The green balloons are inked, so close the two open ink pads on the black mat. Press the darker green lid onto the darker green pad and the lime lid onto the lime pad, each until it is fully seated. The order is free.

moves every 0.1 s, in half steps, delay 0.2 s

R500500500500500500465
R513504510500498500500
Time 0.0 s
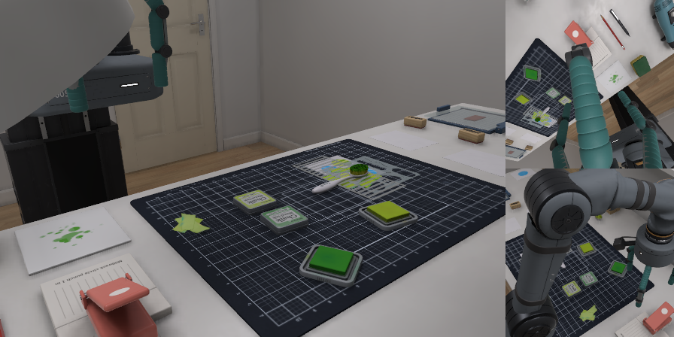C522 R461526359500600501418500443128e438436411

R535510529500494500500
R559518549498490499500
R574522563498486499500
R581526568500484500500
R581532568500484500500
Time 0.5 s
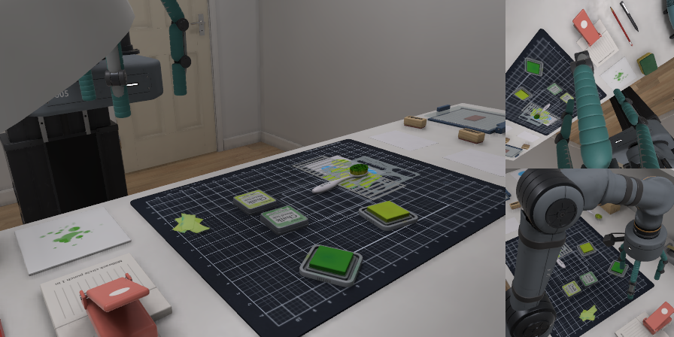C522 R470529367500600500421500439105e441436414

R581538568500484500500
R580540570500484500500
R577546567501484498500
R576552564501484498500
R572560560501486498500
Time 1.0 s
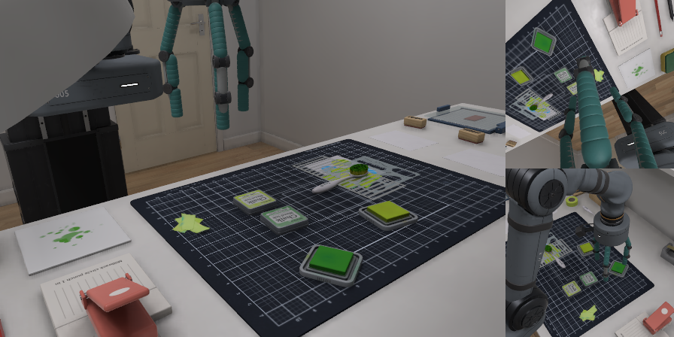C522 R491539385499600500431499428093e453437422

R567570555501484498500
R557580548501484498500
R548588540499484497500
R532588526499486497500
R518580513499488497500
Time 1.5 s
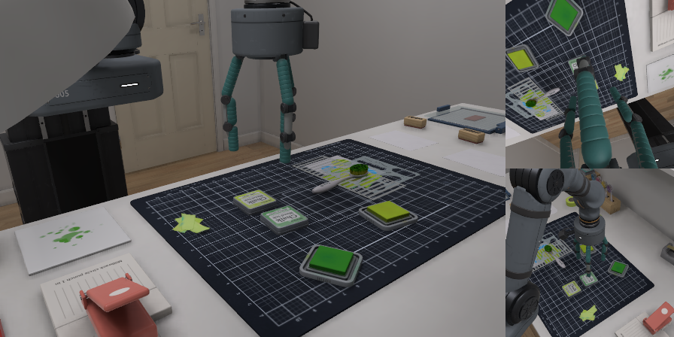C522 R509558400499600500442500418093e470443424

R507554503
R500522500501498498500
hold
hold
hold
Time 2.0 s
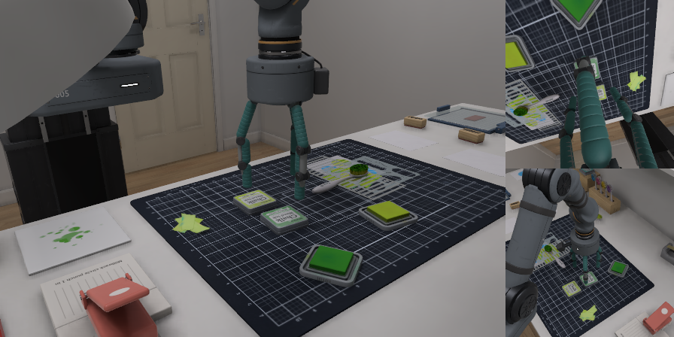C522 R512572403500600500448500415093e481451422

hold
R503524497
R505548494500502500500
R505554494500504500500
R502544496
R500534500
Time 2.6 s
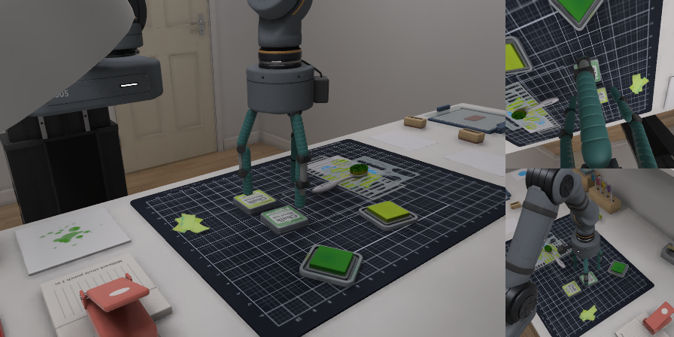C522 R513577403500600500448500415093e484455420

R500526500
R500514500
R500504500
hold
hold
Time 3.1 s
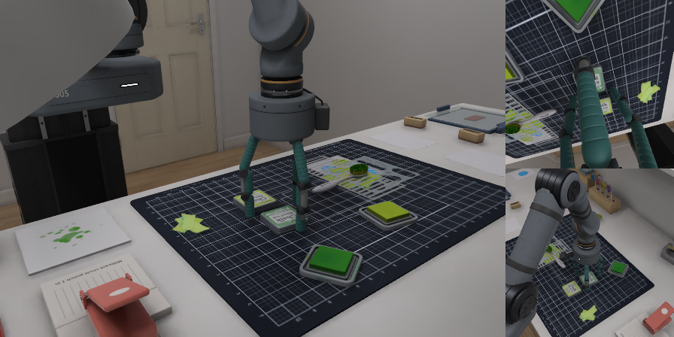C522 R513586402500600500447500415093e488460417

R500500500500500500465
hold
hold
hold
hold
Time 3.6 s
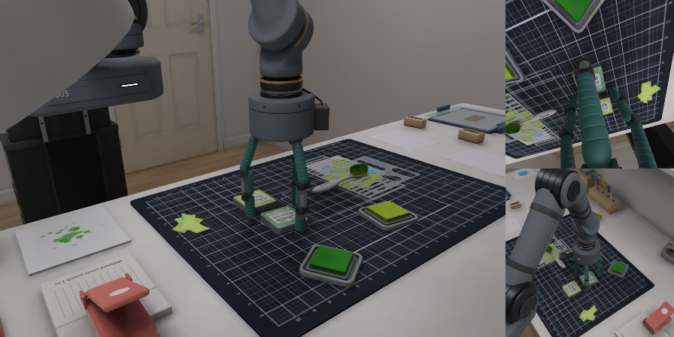C522 R513586402500600500447500415088e488460417

hold
hold
hold
hold
hold
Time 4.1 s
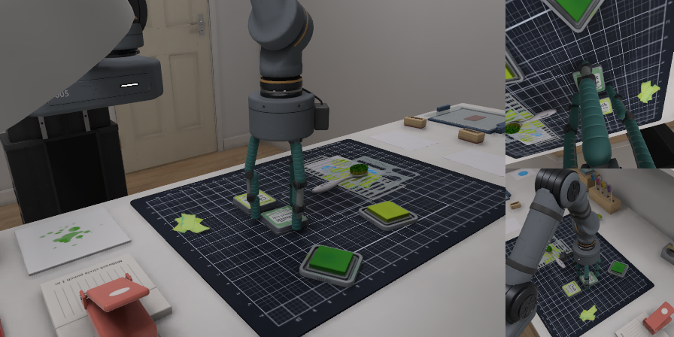C522 R513586402500600500447500415073e488460417

R503478495500498500500
R507454485500494500500
R514446469500482500500
R522454453500472500500
R530468441500466500500
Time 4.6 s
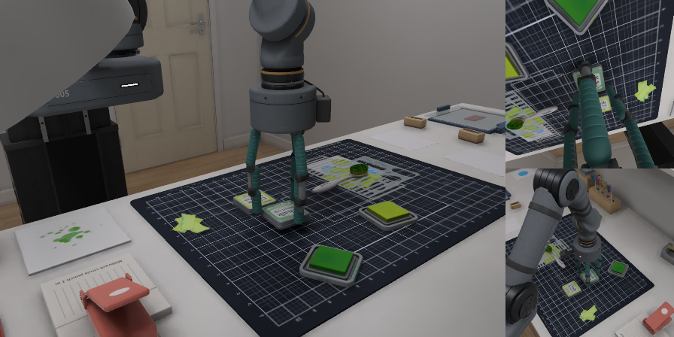C522 R514581401500600500448500414072e486457418

R533480434500466500500
R534488432500466500500
R533494429498466499500
R535500430498466499500
R534504432498466499500
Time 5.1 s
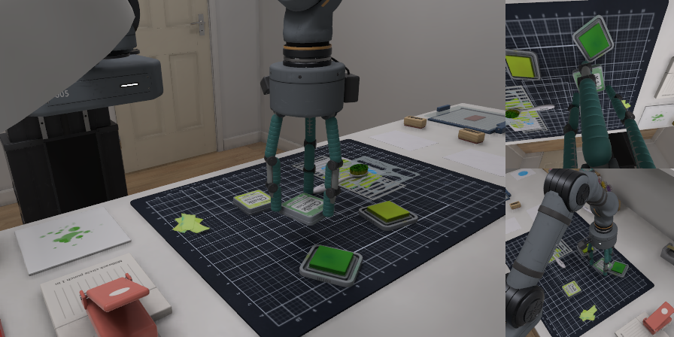C522 R521572386499600501476501403072e484460410

R532506436499468497500
R528506445499474497500
R516504466498484499500
hold
hold
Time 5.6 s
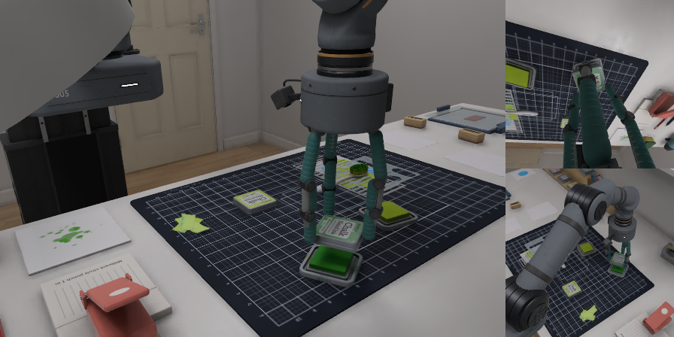C522 R529573368499600501505501400072e487474400

hold
R492512507500502500500
R484526515
R484530515501502498500
R489528510
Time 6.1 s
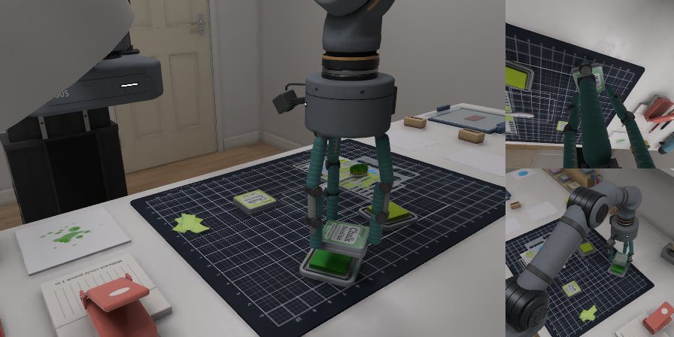C522 R530575367499600500507500400072e487475400

R494526504500502500500
R497524501
R499520502
R499518502
R500520500
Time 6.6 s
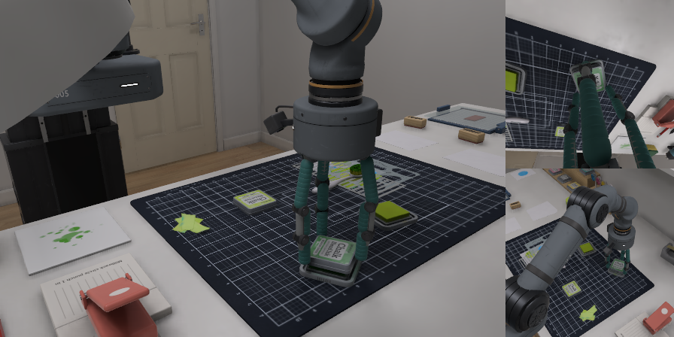C522 R527582370500600500506500400072e487476400

R500522500
hold
R500520500
hold
R500518500
